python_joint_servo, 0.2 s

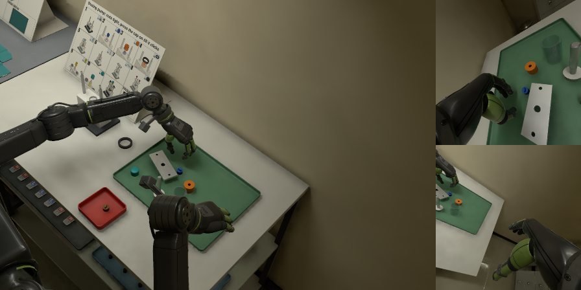R joints 103 64 -50 107 -95 110 -141, 418 -326 1102, 0 0 -100, 100 0 0, 96, tips 15 -12 123, 21 106 124, 4 106 125, -13 107 122, -28 104 102. L joints 82 12 -63 41 86 -69 -35, 667 62 855, 0 -1 -100, -53 85 -1, 29, tips 15 -25 124, 24 -68 125, 6 -69 125, -10 -41 66, -21 -40 60. Torso joints 280. Base. Camera 9 -709 2017, 50 46 -74, 75 -65 11
right.servo_j([1.792, 1.114, -0.880, 1.870, -1.663, 1.914, -2.464])
right.gripper.move(0.096)
right.move_thumb(0.015, -0.012, 0.123)
right.move_index(0.021, 0.106, 0.124)
right.move_middle(0.004, 0.106, 0.125)
right.move_ring(-0.013, 0.107, 0.122)
right.move_little(-0.028, 0.104, 0.102)
left.servo_j([1.436, 0.206, -1.093, 0.713, 1.505, -1.208, -0.611])
left.gripper.move(0.029)
left.move_thumb(0.015, -0.025, 0.124)
left.move_index(0.024, -0.068, 0.125)
left.move_middle(0.006, -0.069, 0.125)
left.move_ring(-0.010, -0.041, 0.066)
left.move_little(-0.021, -0.040, 0.060)
torso.move(0.280)
base.move(0.000, 0.000, 0.000)

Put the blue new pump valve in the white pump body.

left.servo_j([1.454, 0.151, -1.063, 0.594, 1.553, -1.267, -0.794])
left.move_middle(0.006, -0.070, 0.125)
left.move_little(-0.021, -0.039, 0.059)
